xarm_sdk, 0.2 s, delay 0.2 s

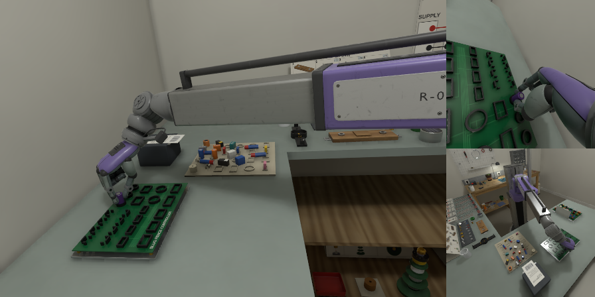R 860 1 41, 5 6 -100, 53 85 7, 0, tips 14 38 119, 24 62 123, 7 33 70, -8 29 64, -17 31 56. Base. Camera 380 432 376, 37 -85 -38, -93 -36 -10
arm.set_servo_cartesian([860.2, 1.1, 41.1, 175.8, 0.5, 148.0])
arm.set_gripper_position(0)
arm.move_thumb(14.3, 38.1, 119.5)
arm.move_index(23.9, 62.2, 122.5)
arm.move_middle(6.7, 32.6, 69.8)
arm.move_ring(-7.6, 28.8, 64.2)
arm.move_little(-16.9, 31.3, 56.5)
base.move(0.0, 0.0, 0.0)

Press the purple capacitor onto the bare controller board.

arm.set_servo_cartesian([860.6, 3.3, 40.9, 176.0, 0.4, 148.2])
arm.move_thumb(15.7, 43.2, 118.0)
arm.move_index(21.2, 55.7, 120.3)
arm.move_middle(6.7, 32.6, 69.5)
arm.move_ring(-7.8, 29.0, 63.0)
arm.move_little(-16.4, 31.4, 57.1)
base.move(0.1, 0.2, 0.0)
